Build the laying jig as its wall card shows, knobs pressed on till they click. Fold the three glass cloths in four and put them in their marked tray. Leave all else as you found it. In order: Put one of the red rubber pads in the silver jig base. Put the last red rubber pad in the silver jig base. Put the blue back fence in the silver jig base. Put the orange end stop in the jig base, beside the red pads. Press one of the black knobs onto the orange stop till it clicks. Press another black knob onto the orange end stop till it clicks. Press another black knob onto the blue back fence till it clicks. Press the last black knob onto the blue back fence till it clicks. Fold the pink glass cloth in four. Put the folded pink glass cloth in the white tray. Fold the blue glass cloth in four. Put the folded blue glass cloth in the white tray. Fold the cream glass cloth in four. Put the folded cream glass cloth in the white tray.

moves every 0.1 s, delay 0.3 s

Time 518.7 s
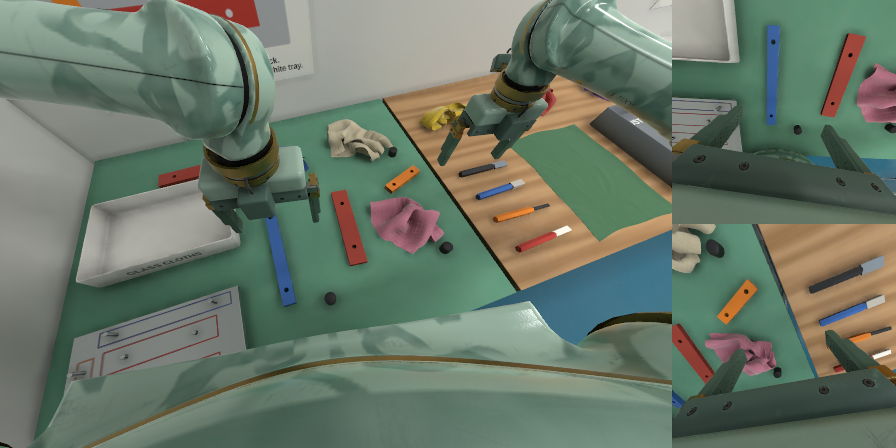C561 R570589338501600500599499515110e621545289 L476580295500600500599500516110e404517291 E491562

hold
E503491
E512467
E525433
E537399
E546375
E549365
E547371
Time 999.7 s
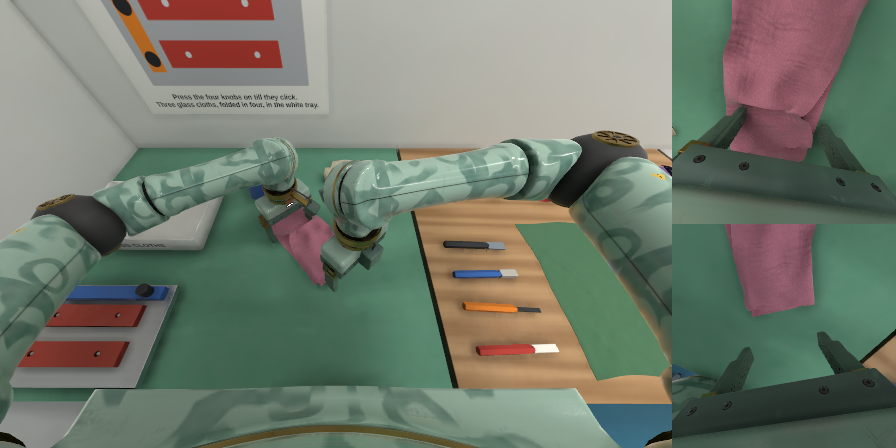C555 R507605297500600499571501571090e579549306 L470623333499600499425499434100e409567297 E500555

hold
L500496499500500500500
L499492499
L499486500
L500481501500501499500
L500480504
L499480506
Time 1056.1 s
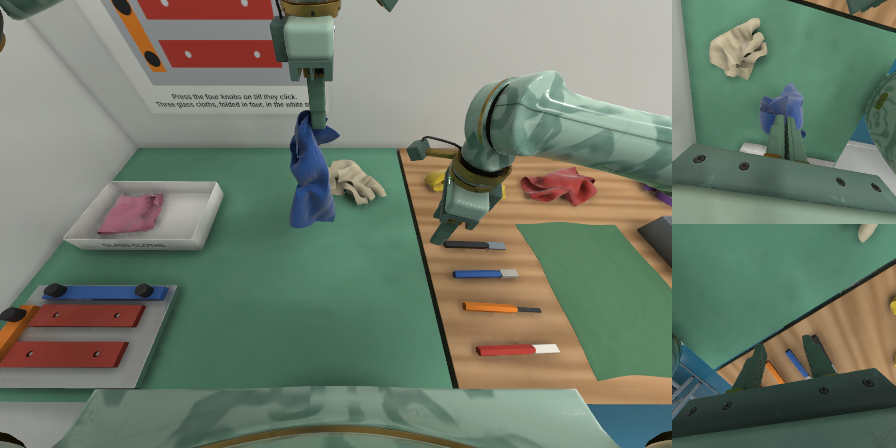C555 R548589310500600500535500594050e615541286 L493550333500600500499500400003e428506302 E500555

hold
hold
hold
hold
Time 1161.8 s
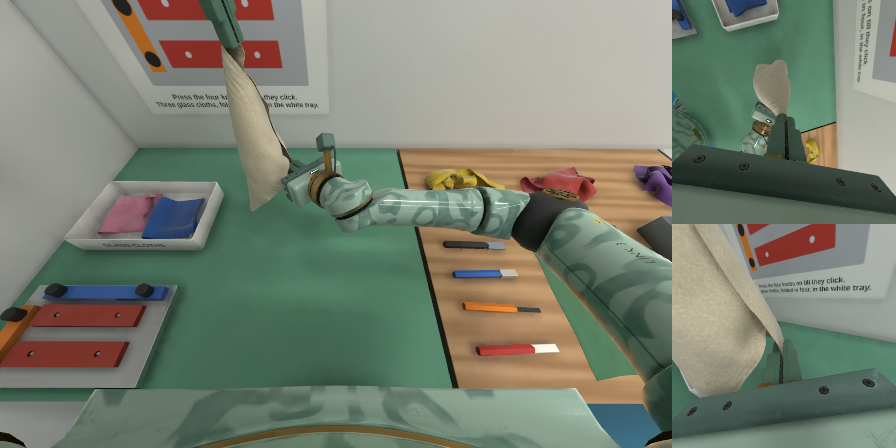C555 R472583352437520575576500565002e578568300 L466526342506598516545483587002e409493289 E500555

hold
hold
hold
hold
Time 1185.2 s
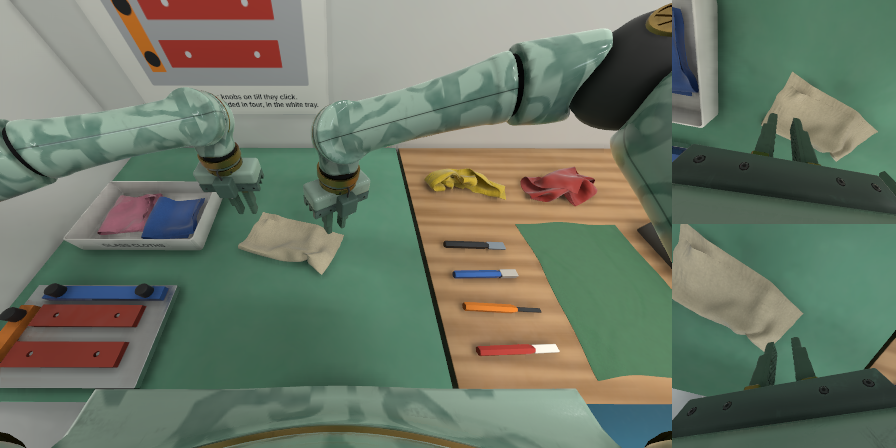C555 R499600320497600497588504548022e568522307 L448603333501600498600499498020e389542292 E500555

R501499499500501500500 L500499499500502500500
hold
hold
hold
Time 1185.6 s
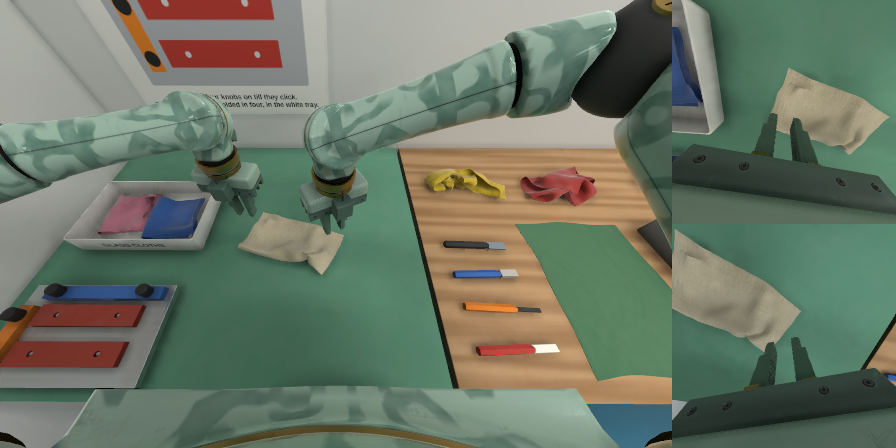C555 R499600319500600500591500542022e565518307 L448602331500600500599500485020e388542291 E500555

L501504501500500500487
L502509503
L503515504500501500500
L504519505
L504522505500502500500
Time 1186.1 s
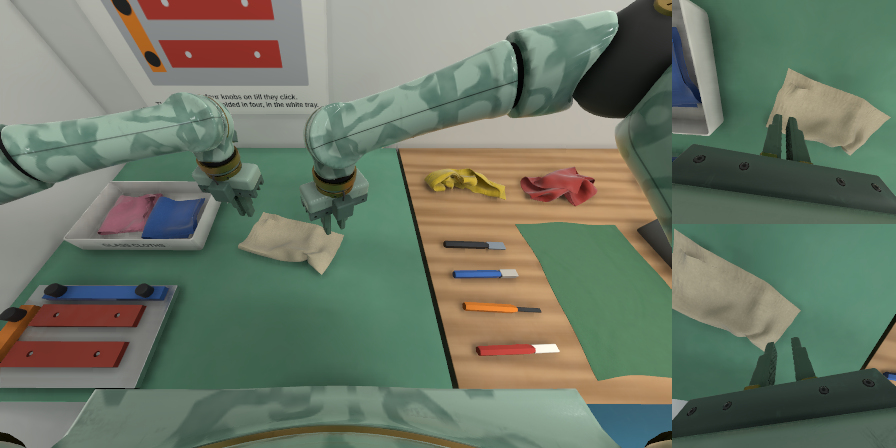C555 R499600319500600500591500542022e565518307 L448604332500600500599500485004e388542291 E500555

L504522505
L504522505501501500500
L503521504501501500500
L502517502
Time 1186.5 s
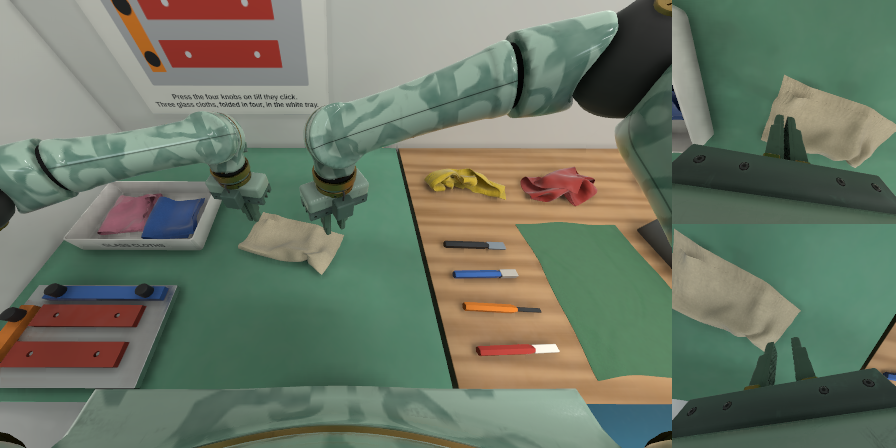C555 R499600319500600500591500542022e565518307 L450612334500600499599500483004e391547292 E500555

L500512500
L500507499
hold
hold
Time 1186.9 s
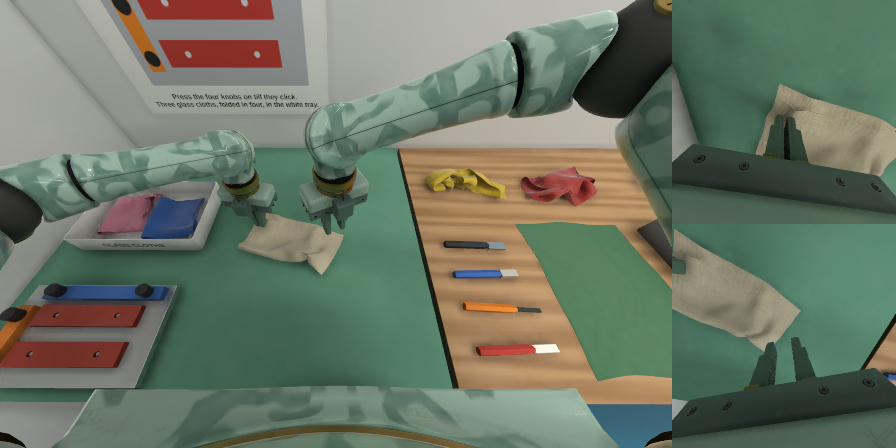C555 R499600319500600500591500542022e565518307 L451620335500600500598500482004e394552293 E500555

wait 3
L500501500
hold
L500501499
hold
hold
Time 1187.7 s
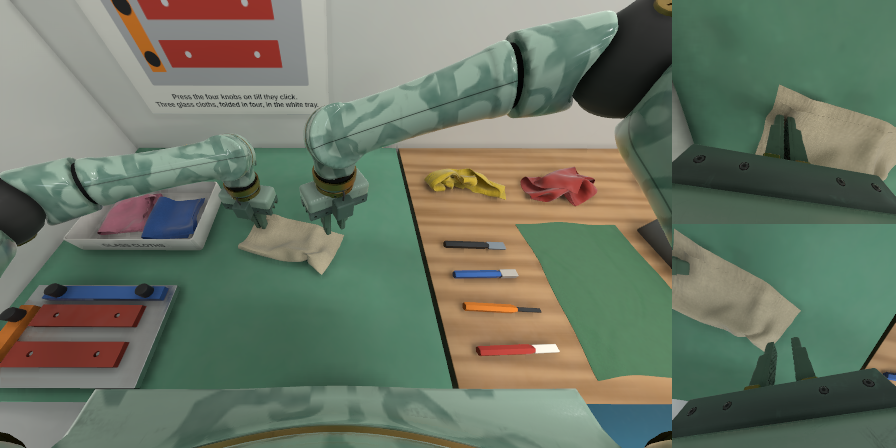C555 R499600319500600500591500542022e565518307 L451622335500600500598500482004e394553293 E500555

L500499500500500500497
hold
L500499500500500500506
hold
hold
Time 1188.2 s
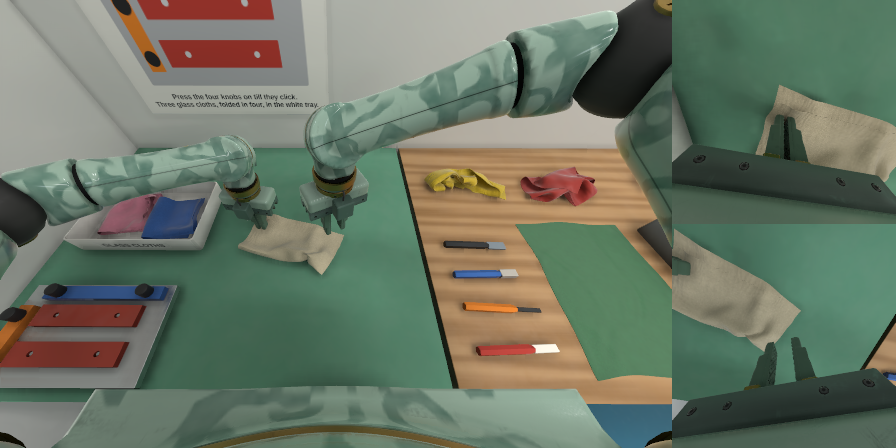C555 R499600319500600500591500542022e565518307 L451622335500600500598500482000e394553293 E500555

hold
L501500501
L501500503
L502500505
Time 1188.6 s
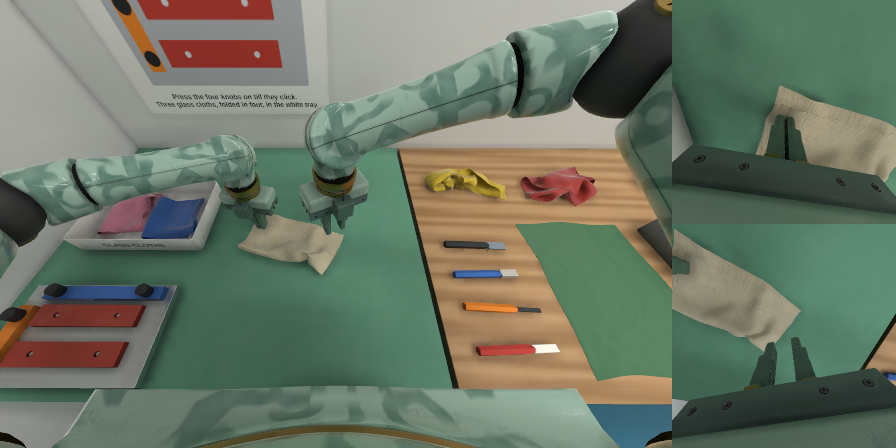C555 R499600319500600500591500542022e565518307 L451622335500600500598500482002e394553293 E500555

L502500506
L502501507
L502501507
L502500505
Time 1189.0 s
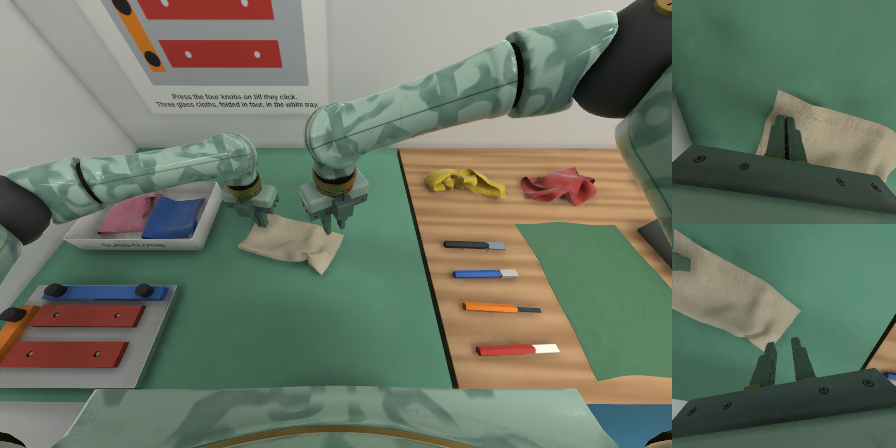C555 R499600319500600500591500542022e565518307 L451622337500600500598500482002e395553293 E500555

hold
hold
L500501500
hold
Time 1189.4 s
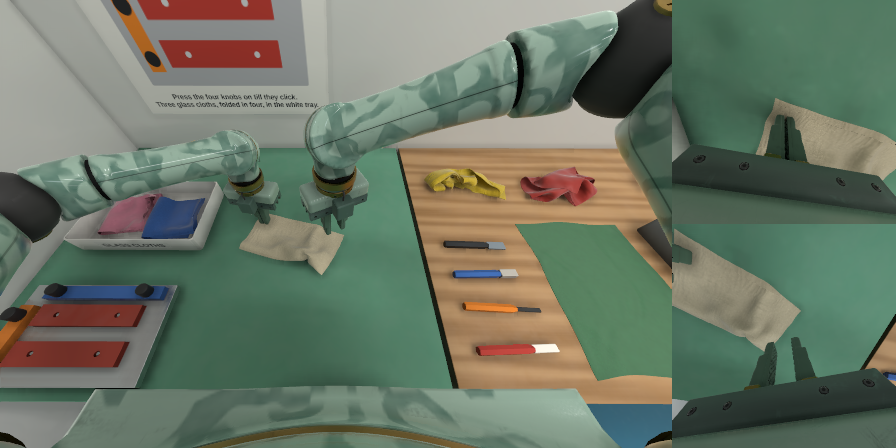C555 R499600319500600500591500542022e565518307 L452622339500600500598500482002e397554295 E500555

L500497500
L500493500
L499488499
L499482496
L497481491
L495483486
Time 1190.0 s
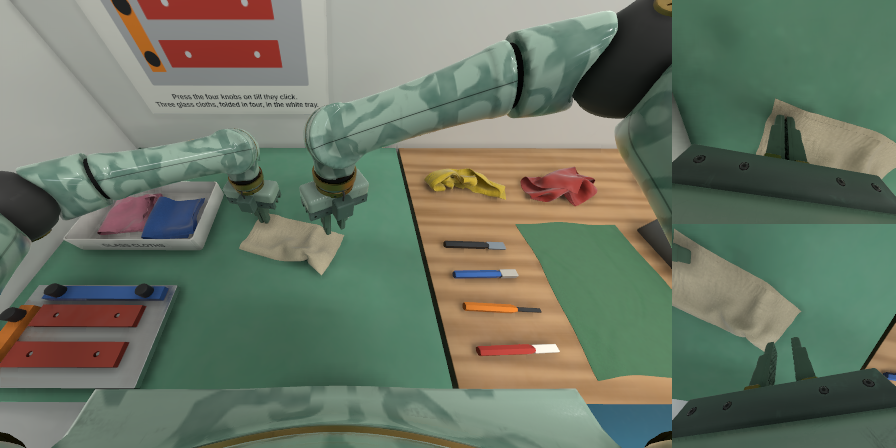C555 R499600319500600500591500542022e565518307 L452622340500600500598500482002e397553295 E500555

L495487484
L496490487500500500500
L498494491
L499497496
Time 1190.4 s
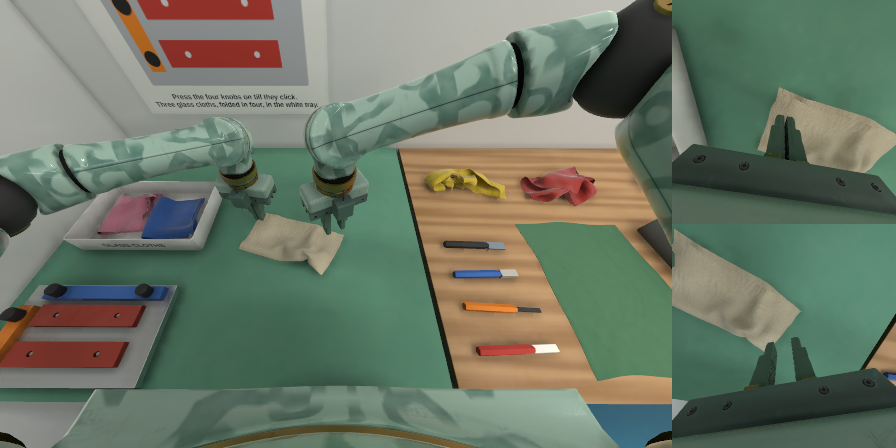C555 R499600319500600500591500542022e565518307 L451614336500600500598500482002e393549293 E500555

hold
hold
hold
hold
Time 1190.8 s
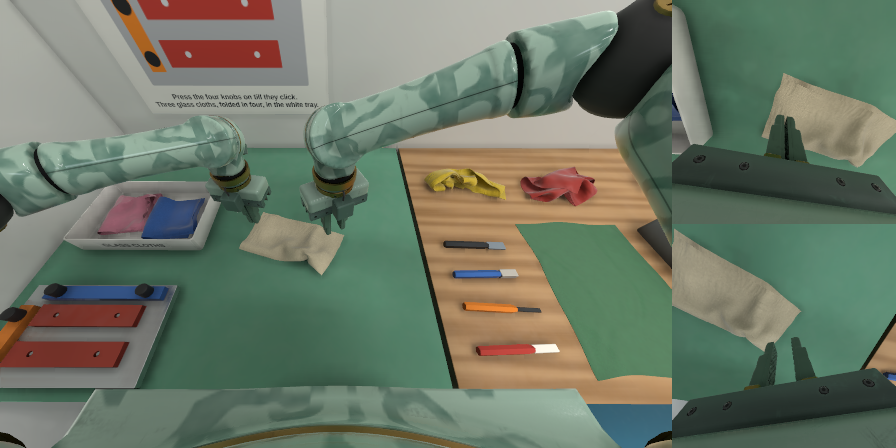C555 R499600319500600500591500542022e565518307 L450612333500600500598500482002e390547292 E500555

L500503499500501500540
L499507498500503500540
L499511498500506500530
L499513499500507500500
L499515499500506499500
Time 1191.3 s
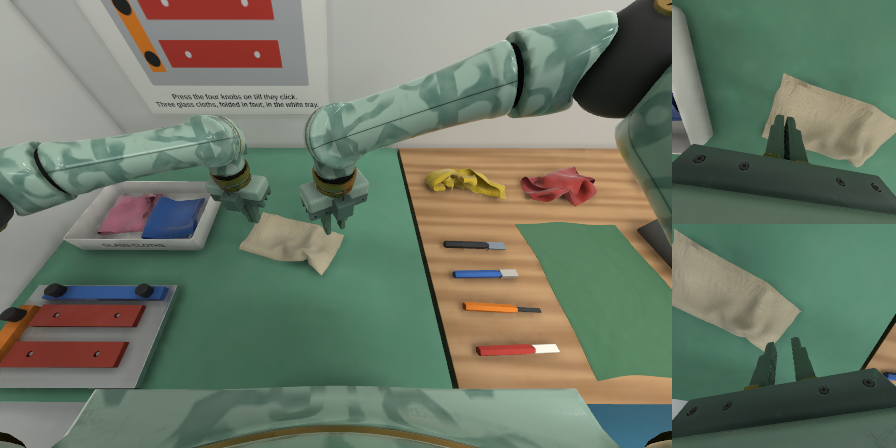C555 R499600319500600500591500542022e565518307 L450612333500600500598500482017e390548292 E500555

L499515499
L500512499500501499500
L501508499500501499500
L501504499
